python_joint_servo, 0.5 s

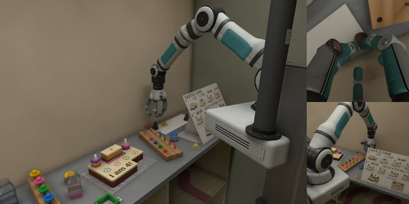R joints -17 49 85 1 46 -12, 648 178 976, 0 1 -100, 88 47 0, 52, tips 0 -12 147, 19 -6 146, 27 36 146, -26 36 146, -20 -6 146. Torso joints 809. Camera -439 674 1441, 87 -37 -31, -40 -92 -1
arm.servo_j([-0.289, 0.853, 1.476, 0.012, 0.811, -0.206])
arm.gripper.move(0.052)
arm.move_thumb(0.000, -0.012, 0.147)
arm.move_index(0.019, -0.006, 0.146)
arm.move_middle(0.027, 0.036, 0.146)
arm.move_ring(-0.026, 0.036, 0.146)
arm.move_little(-0.020, -0.006, 0.146)
torso.move(0.809)

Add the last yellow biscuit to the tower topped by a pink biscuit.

arm.servo_j([-0.161, 1.031, 1.298, 0.002, 0.811, -0.336])
arm.move_index(0.020, -0.006, 0.146)
arm.move_middle(0.027, 0.037, 0.146)
arm.move_ring(-0.026, 0.036, 0.147)
